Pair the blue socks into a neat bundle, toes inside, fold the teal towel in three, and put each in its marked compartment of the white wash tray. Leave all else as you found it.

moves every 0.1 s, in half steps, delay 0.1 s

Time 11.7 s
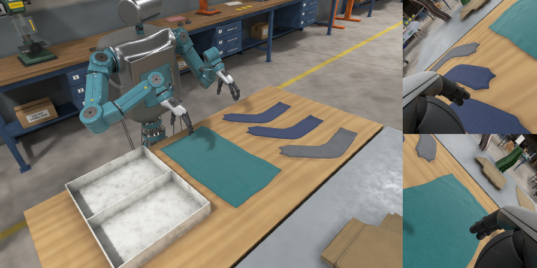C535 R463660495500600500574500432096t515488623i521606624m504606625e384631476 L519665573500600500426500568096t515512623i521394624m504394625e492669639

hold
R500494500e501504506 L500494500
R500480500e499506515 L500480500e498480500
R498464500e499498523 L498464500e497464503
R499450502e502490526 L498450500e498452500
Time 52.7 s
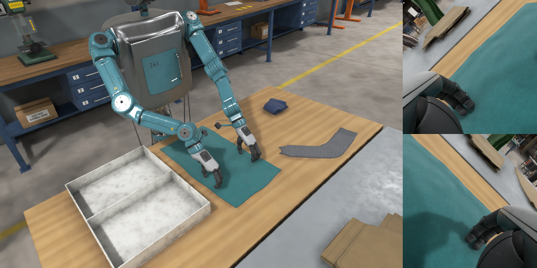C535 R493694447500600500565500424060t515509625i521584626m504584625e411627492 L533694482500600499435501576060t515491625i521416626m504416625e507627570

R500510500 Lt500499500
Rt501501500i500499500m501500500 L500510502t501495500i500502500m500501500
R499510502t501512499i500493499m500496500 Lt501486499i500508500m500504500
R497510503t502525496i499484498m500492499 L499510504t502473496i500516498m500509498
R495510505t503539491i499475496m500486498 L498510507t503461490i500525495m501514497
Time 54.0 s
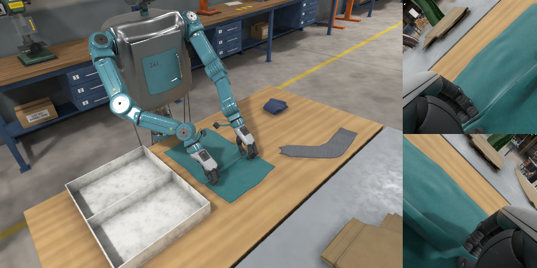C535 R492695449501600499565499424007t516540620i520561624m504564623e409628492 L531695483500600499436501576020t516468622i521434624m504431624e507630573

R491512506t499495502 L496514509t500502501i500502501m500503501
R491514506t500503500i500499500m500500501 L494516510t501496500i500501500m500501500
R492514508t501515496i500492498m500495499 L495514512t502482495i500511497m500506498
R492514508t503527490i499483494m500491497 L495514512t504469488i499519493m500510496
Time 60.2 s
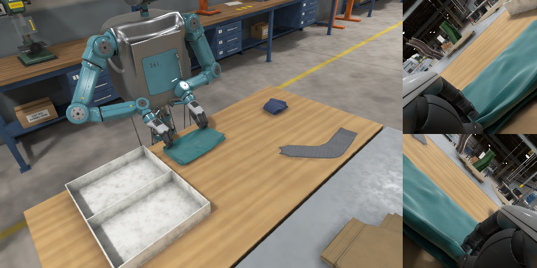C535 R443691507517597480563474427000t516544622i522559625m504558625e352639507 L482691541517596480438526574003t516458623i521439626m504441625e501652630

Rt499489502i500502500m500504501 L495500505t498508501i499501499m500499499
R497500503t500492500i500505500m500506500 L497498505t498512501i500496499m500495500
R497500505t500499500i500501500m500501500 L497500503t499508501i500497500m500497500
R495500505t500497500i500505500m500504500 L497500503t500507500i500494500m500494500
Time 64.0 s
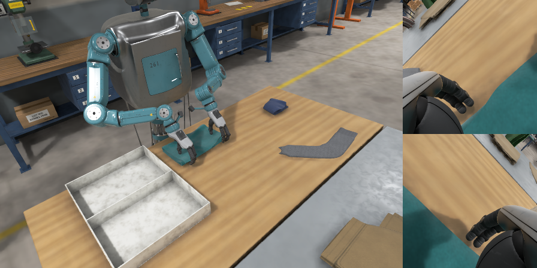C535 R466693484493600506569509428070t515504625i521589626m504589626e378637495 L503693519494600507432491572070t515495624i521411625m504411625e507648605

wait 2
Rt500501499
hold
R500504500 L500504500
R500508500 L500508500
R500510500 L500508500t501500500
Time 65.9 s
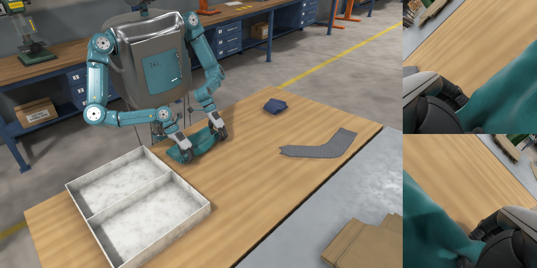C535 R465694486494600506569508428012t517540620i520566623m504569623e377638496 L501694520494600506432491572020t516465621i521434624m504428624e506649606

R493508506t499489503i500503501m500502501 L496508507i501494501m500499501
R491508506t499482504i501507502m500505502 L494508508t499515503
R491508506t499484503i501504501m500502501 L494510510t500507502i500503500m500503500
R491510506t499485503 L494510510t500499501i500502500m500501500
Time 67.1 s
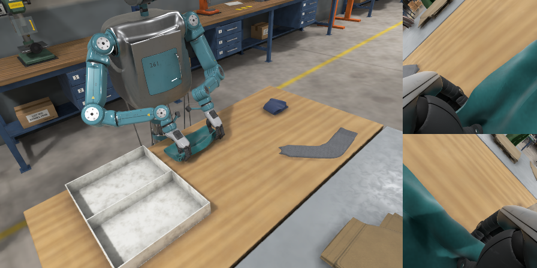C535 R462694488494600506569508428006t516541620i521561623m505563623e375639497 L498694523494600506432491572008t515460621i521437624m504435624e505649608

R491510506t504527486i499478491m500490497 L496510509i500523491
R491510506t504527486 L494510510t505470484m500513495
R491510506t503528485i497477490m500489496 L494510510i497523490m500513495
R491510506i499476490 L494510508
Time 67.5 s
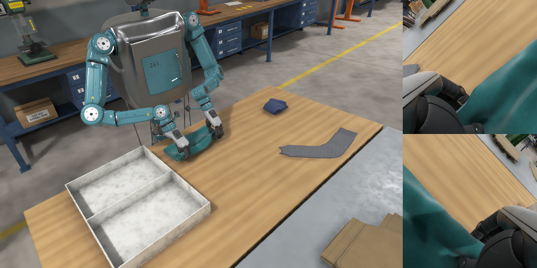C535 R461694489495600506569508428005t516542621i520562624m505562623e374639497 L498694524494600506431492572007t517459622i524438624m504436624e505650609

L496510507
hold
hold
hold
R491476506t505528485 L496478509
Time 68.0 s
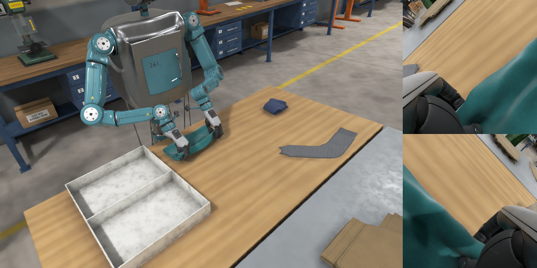C535 R461694490495600506569508428004t514542621i516562624m504562624e373639497 L497694524494600506432492573007t515459622i516438624m504437624e504650609

R488442509 L493442512
R491418506500502500500i504476490 L494416510500500498500t505469483m501512495
R493410504500504498500t505529484m500489496 L495408505497502497500
R500408500495506497500 L500408500497506495500e519486475
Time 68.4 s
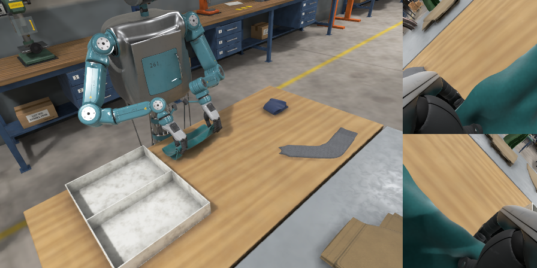C535 R459684491494600506568508428004t514542621i516561624m504561624e372637495 L496684526494600506432492573007t515459622i516438624m504437624e505649609

R505408495493508496500 L505408495494508493500i504523490e524482470
R513410495495508495500t506530484i504476490e532482478 L515410494494506493500e525480469
R522414497495506495500e544482477 L525414494495506495500i503524490
R537424501i502475489m501489495 L544426494m500513495
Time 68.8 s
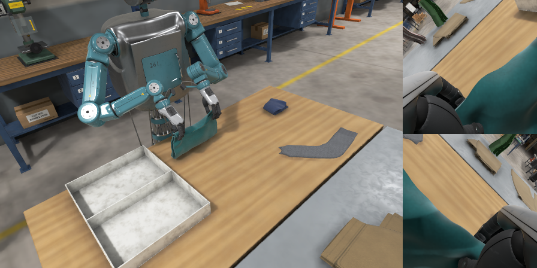C535 R460667491497600503565504424004t514542621i516561624m503561624e376634491 L497667525498600502435497576007t517459622i518438624m505437624e510646604

R548438505i498474489m501488495 L561440496
R548450505500500500500t503531483 L559452496t502469483
R538462503 L547462497i498525490
R521478501t503532482m501487494 L526478498t502468482
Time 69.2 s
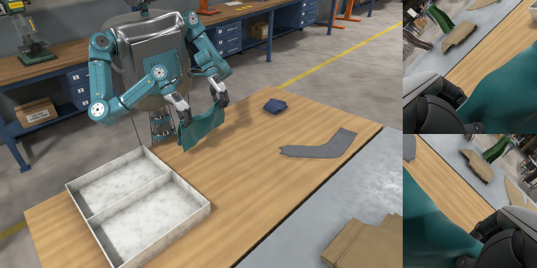C535 R469651491499600501564501423004t517541622i523560625m504561625e389631488 L508651524500600501436499577007t518459622i522438625m504438625e516641600

Lm500513494
Lt500466482
Lm500512495
Lt499465481
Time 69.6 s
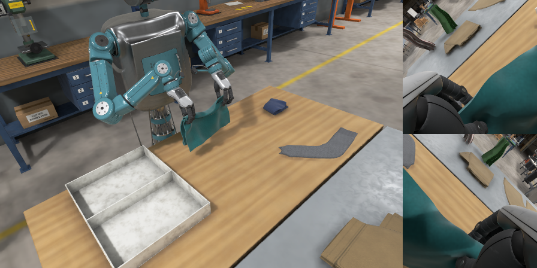C535 R472648491499600501564501423004t517541622i523560625m504560625e393630488 L511648524500600501436499577005t522461623i527440625m504440624e518639599

Li493524488m501512495
Ri497474488 Lt499465480i492525488
Li495526488
Li498527488
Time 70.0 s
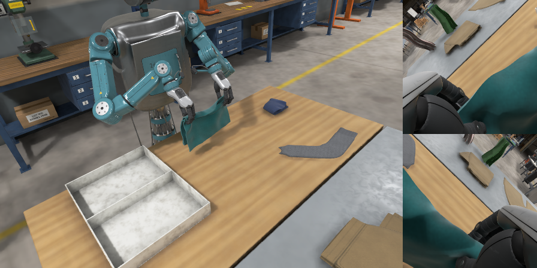C535 R472648491499600501564501423004t517541622i522560625m504560625e393630488 L511648524500600501436499577004t520459623i522438625m503442624e518640599

L500500502
Rt504533482 Lt501465480
hold
hold
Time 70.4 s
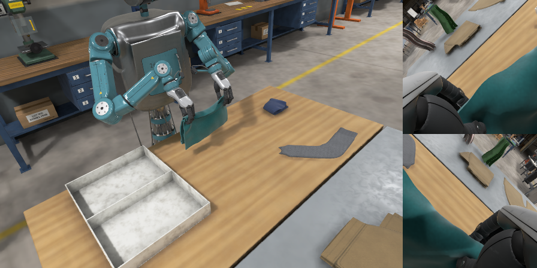C535 R472648491499600501564501423004t516541622i520560625m504560625e393630488 L511648524500600501436499577004t520460623i521439626m503442624e518640599

hold
Ri499473487
hold
hold
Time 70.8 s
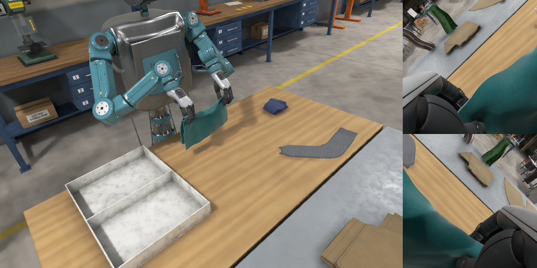C535 R472648491499600501564501423004t516541622i521561625m504560625e393630488 L511648524500600501436499577004t520459623i521438626m503442624e518640599

hold
hold
hold
hold
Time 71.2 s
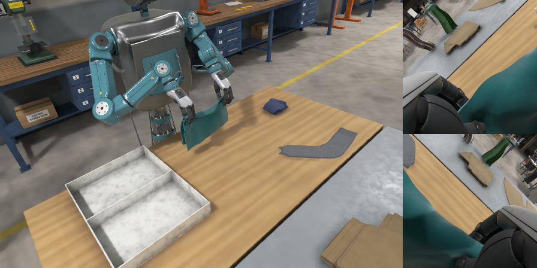C535 R472648491499600501564501423004t516541622i521561625m504560625e393630488 L511648524500600501436499577004t520459623i521438626m503442624e518640599

hold
hold
hold
hold
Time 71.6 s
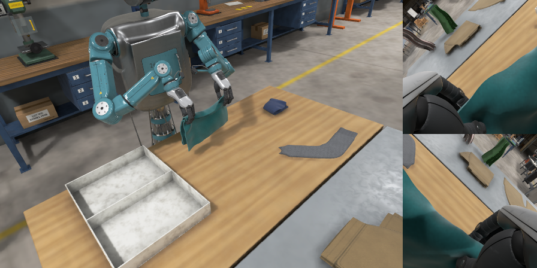C535 R472648491499600501564501423004t516541622i521561625m504560625e393630488 L511648524500600501436499577004t520459623i521438626m503442624e518640599

hold
hold
hold
hold
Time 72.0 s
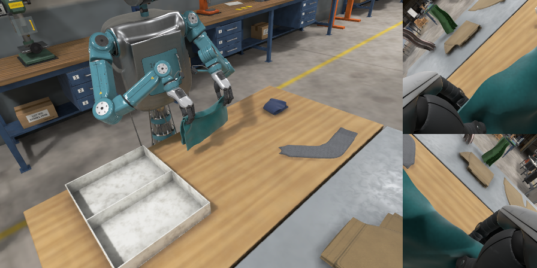C535 R472648491499600501564501423004t516541622i521561625m504560625e393630488 L511648524500600501436499577004t520459623i521438626m503442624e518640599

hold
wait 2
B500498500
B501490500
B501480500
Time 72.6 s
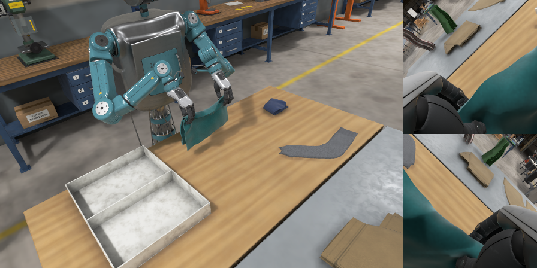C535 R472648491499600501564501423004t516541622i521561625m504560625e393630488 L511648524500600501436499577004t520459623i521438626m503442624e518640599

B502471500
B503463500
B503455500
B503448500
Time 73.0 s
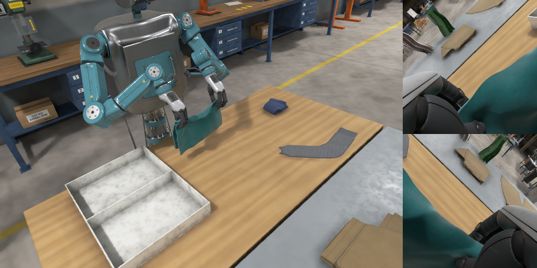C535 R463648483499600501564501423004t516541622i521561625m504560625e384630480 L503648516500600501436499577004t520459623i521438626m503442624e509640591

B504442500
B505438500
B505436500
B504434500
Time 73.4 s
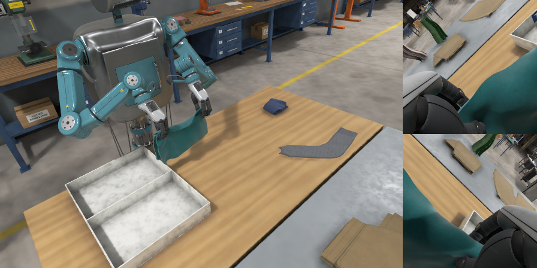C535 R444648465499600501564501423004t516541622i521561625m504560625e366630462 L484648498500600501436499577004t520459623i521438626m503442624e491640574

B504433500
B505433500
B505435500
B504438500
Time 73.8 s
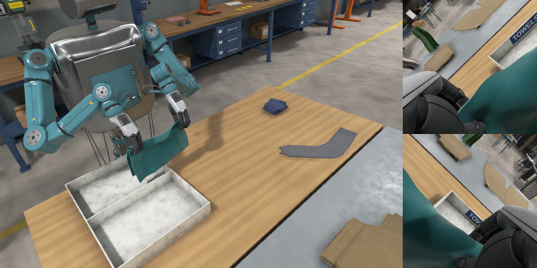C535 R423648445499600501564501423004t516541622i521561625m504560625e344630442 L462648478500600501436500577004t520459623i521438626m503442624e469640553

B504443500
B504449500
B503456500
B502463500
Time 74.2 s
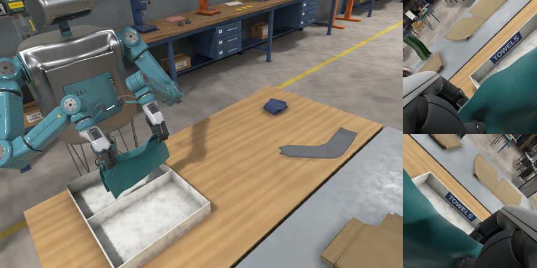C535 R404648427499600501564501423004t516541622i521561625m504560625e325630424 L443648460500600501436499577004t520459623i521438626m503442624e451640535

B502471500
B502480500
B501489500
hold
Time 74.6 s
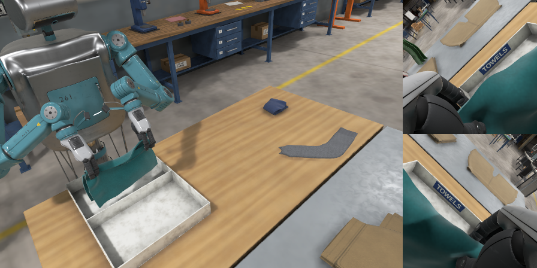C535 R394648417500600501564501423004t516541622i521561625m504560625e316630415 L434648450500600501436499577004t520459623i521438626m503442624e441640526

hold
hold
hold
hold
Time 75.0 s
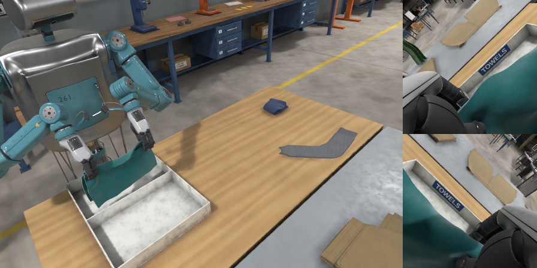C535 R394648417499600501564501423004t516541622i521561625m504560625e315630414 L433648450500600501436499577004t520459623i521438626m503442624e440640525

hold
L500500500
hold
hold
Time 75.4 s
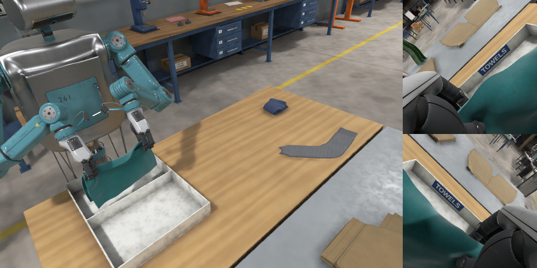C535 R394648417499600501564501423004t516541622i521561625m504560625e315630414 L433648450500600501436499577004t520459623i521438626m503442624e440640525

hold
hold
hold
hold
hold
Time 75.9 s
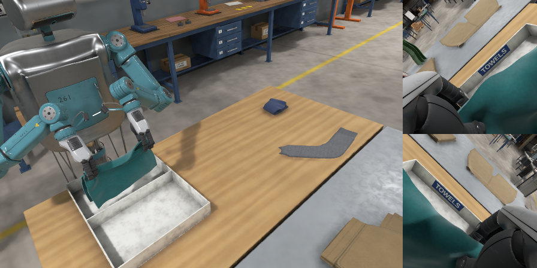C535 R394648417499600501564501423004t516541622i521561625m504560625e315630414 L433648450500600501436499577004t520459623i521438626m503442624e440640525

hold
hold
hold
R509526487 L509526487
R521552474 L516552473
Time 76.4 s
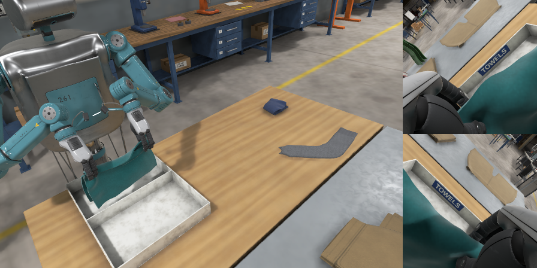C535 R394648417499600501564501423004t516541622i521561625m504560625e315630414 L433648450500600501436499577004t520459623i521438626m503442624e440640525

R526564465498500499500 L523566466
R530562462 L527562460498500500500
R535554457 L534554455m501511495
R542544451m500487494 L541544449
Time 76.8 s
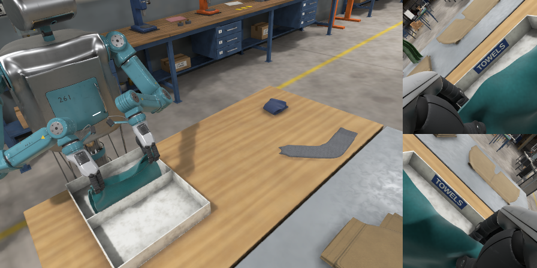C535 R399660411499600500564501423004t516541622i521561625m504561625e314632416 L438660443500600501436499577004t520459623i521438626m503442624e439641527

R546538446 L545540446
R546538446 L545540446
R545542446 L545540446
R543544448e535490502 L543544448
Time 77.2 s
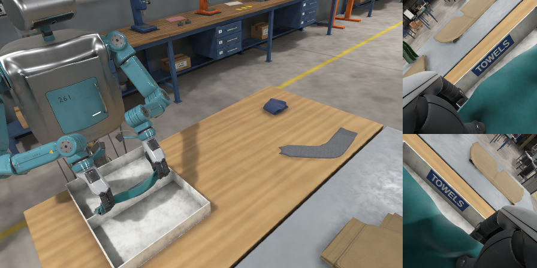C535 R408669400499600501564501423004t516541622i521561625m503561625e320632417 L447669432499600501436499577004t520459623i521438626m503442624e438639521

R544548450 L541548449
R542548451 L540550451
R539554456 L539552456
R534554461 L534554461
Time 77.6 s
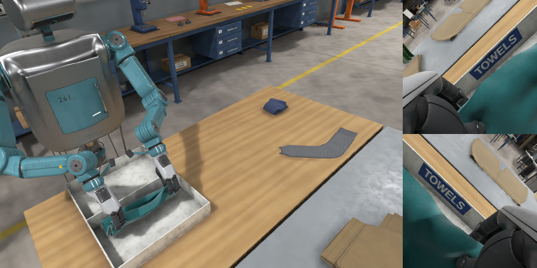C535 R416679389499600501564501423004t516541622i521561625m503560625e328630418 L455679421499600501436499577004t520459623i521438626m503442624e437636513

R527550469 L527550467
R523540474 L521540474
R513522487 L511522485
R505506495 Li498527487
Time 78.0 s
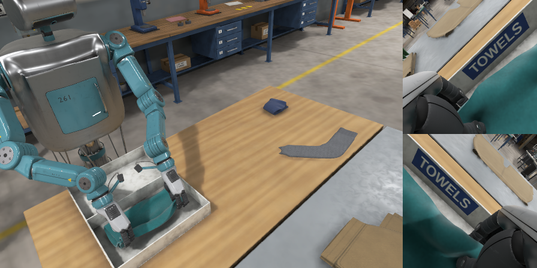C535 R422690382499600501564501423004t516542622i521561625m503561625e338628422 L461690415499600501436499577004t520459623i521438626m503442624e434632505

hold
L500500500
hold
R502500500t504532483i498474488 Lt500466481i497526488
Rt503525488i498478491m501489495 L501502498t499472486i497522491m501509496
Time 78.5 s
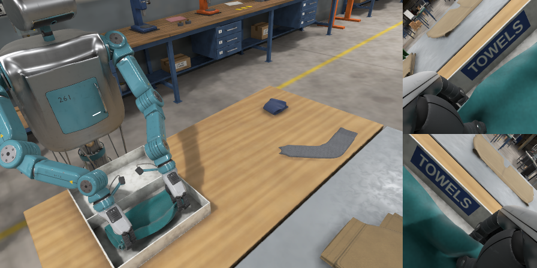C535 R423691381500600500564500423004t516542622i521561625m503561625e339628422 L462691414500600500436500577004t520459623i523439626m503442624e433632504

R503500497t502521491i499481493m501491496 L503502497t498477490i498519493m501507497
R503500495t502516493i500484494m501493497 L503500495t498482492i499516494m501505498
R503500495t501505498i502491497m501496498 L503500495t497494497i500509497m501502499
R503500497t499491501i500501499m500503499 L503500495t496508500i499500499m501496500
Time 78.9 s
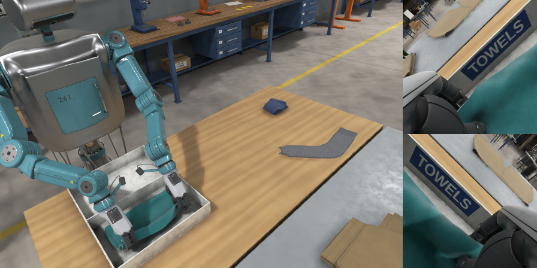C535 R423691381500600500564500423005t516541623i521561626m504561625e340627422 L462691413500600500436500577005t520460623i522438626m503441624e433631503

R505500497t499492502i501500500m500501500 L505500497t495506501i500502500m501499501
R505500497t499487502i500506500m500506501 L505500497t495511501i500496500m501494501
R503500497t500492501i500503500m500502501 L503500497t496507501i500498500m501496501
R503500495t500488500i500508500m500506500 L503500495t497511500i499492499m500491500
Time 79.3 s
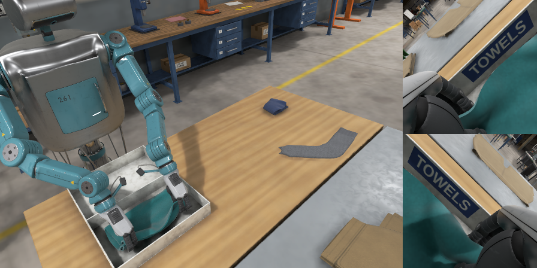C535 R424691380500600500564500423016t515532624i521563626m504563625e341627423 L463691412500600500436500577016t516469624i521437626m504438625e433630502

R503500495t500494500i500501500m500500499 L503500495t498505500i500499500m500499500
R503500495t500491500i500505500m500505500 L503500495t499509499i500495500m500496500
R503500495t501495500i500501500m500502500 L503500497t500505499i500499500m500499499
R503500495t501490499i500507500m500508500 L503500495t501510499i500493500m500493500
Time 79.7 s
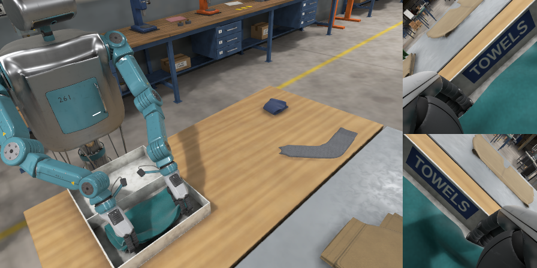C535 R425691379500600500564500423031t515522625i521568626m504567625e342626423 L464691411500600500436499577030t513478624i521433626m504432626e433629500

R503498497t501495499i500502500m500503500 L503498495t501505500i500497500m500497500
R500472502t500493499i500507500m500507500 L500472500t501505500i500493500m500493500
R496440507t500501500i500503500m500503500 L496438507t501499501i500497500m500497500
R490412511t500501501i500505500m500505500 L491412513t501500501i500494500m500495500e532502529
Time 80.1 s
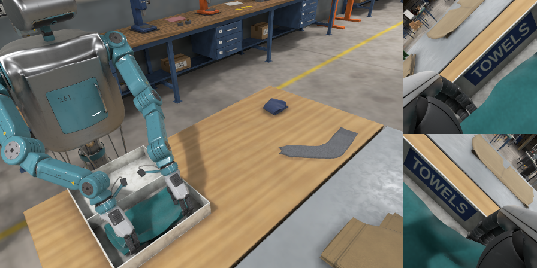C535 R425689379500600500564500423045t516514624i521573626m504573625e342625422 L464689411500600500436500577044t514485624i521427626m504426625e433628500

R486400512 L489400515t501499501i500497500m500498500
R463414509t500499501i500503500m500504500e450488463 L499416537t501504500i500494500m500494500
R433440504t499500500m500502500 L510442566t500501500i500499500m500499500
R407470500t500499500i500502500m500502500 L518470590t500505500i500494500m500494500
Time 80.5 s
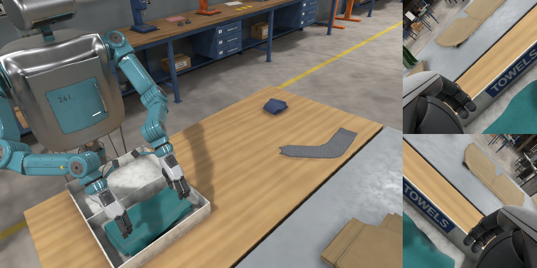C535 R421670381501600500564499423049t515514625i521578626m504579625e334624416 L463670415500600500436500577050t515486625i521421626m504421625e440629507

R396490496 L523488602t500501500i500499500m500499500
R391500493t500498500i500502500m500502500 L528500606t500506500i500494500m500494500
R389502494m500501500 L528502606t500501500i500499500m500499500
R388502494t500498500i500502500m500502500 L528502608t500506500i500494500m500494500
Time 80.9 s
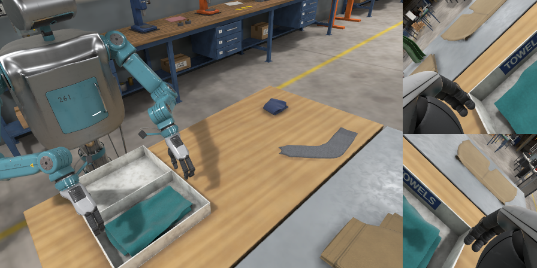C535 R401666380500600499564499423052t515513625i521580626m504581625e313626411 L467666435500600499436500577057t515489625i521417626m504417625e447634526

R387502492 L528500608t500502500i500498500m500498500
R389502494t500498500i500502500e391474500 L528502608t500507500i500493500m500493500e522488608
R389502494m500501500e392464504 L528502606500500500500t500503500i500498500m500498500
R391500493m500501500e395456509 L527502605t500507500i500493500m500493500
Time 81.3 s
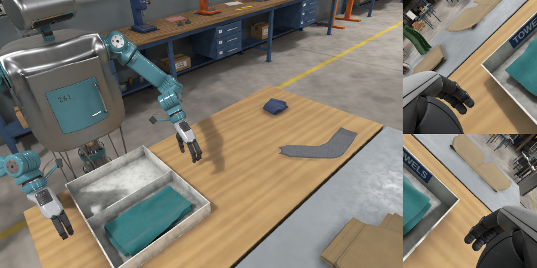C535 R377666379500600500564499423056t515511625i521582626m504582625e289624410 L473666458500600500436500577067t515494625i521412626m504412625e451634548

R396500494t500498500i500502500m500502500e400448514 L525500603t500503500i500498500m500497500
R406500494t500499500i500501500e413444515 L522500591t500508500i500493500m500492500
R420500495e429444513 L521500577t500511499i500493500m500489500
R450500498 L514500548t500511498i500491499m500488500
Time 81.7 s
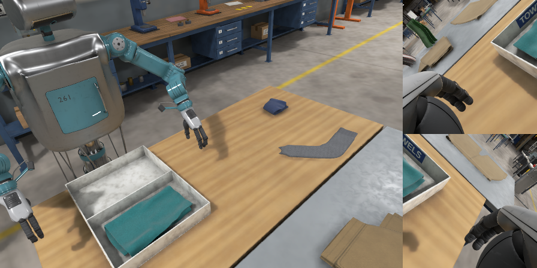C535 R355666378500600500564499423059t515510625i521584626m504584625e268613413 L478666479500600499436501577080t515501625i521406626m504406626e453627571

R481500498 L507500519i500492498
R498502499 L502502501502500500500
hold
L500500500
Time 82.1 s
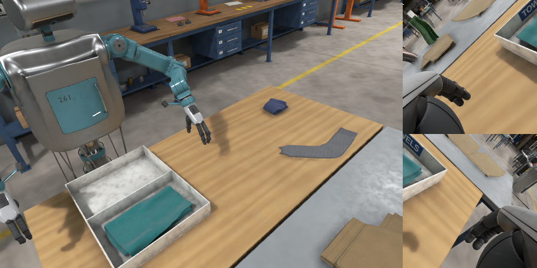C535 R349666378500600500564500423059t515510625i521584626m504584625e262608414 L480666485500600500436500577096t515511623i521395624m504394626e453623577

hold
hold
R498500500
hold
hold
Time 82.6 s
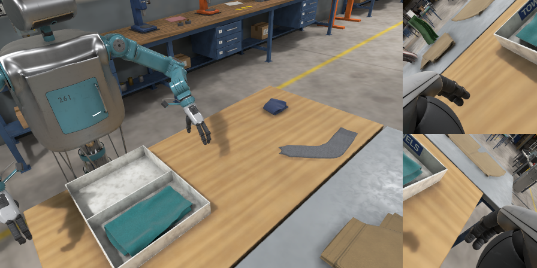C535 R349666378500600500564500423059t515510625i521584626m504584625e262608414 L480666485500600500436500577096t515512623i521394624m504394626e453623577

hold
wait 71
B500504498
B499513493
B498525488
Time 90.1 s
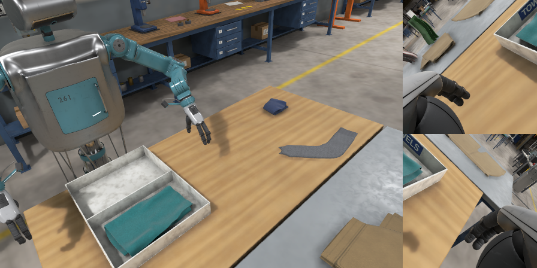C535 R348666378500600500564500423059t515510625i521584626m504584625e262608415 L480666485500600500436500577096t515512623i521394624m504394626e454623577

B497536482
B497545477
B497553473
B497559471
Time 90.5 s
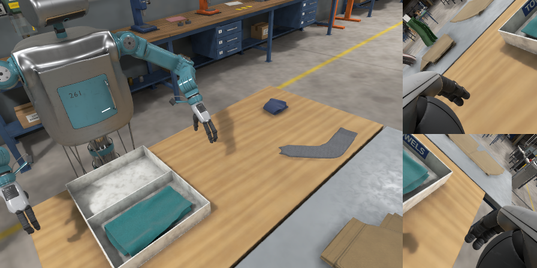C535 R352666388500600500560500420059t515510625i521584626m504584625e268608429 L489666488501600500441500580096t515512623i521394624m504394626e468623581

B496562469
B496564467
B497563467
B497561469
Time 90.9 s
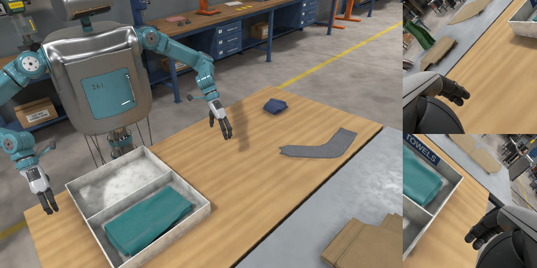C535 R360666406500600500552500414059t515510625i521584626m504584625e280608455 L506666493500600500449500586096t515512623i521394624m504394626e493623587

B497556472
B497549475
B497540479
B498530485
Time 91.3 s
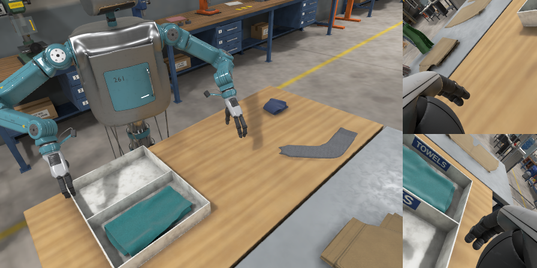C535 R369666422500600500544500410059t515510625i521584626m504584625e293608478 L522666495500600500456500590096t515512623i521394624m504394626e518623590

B499519490
B499508496
hold
hold
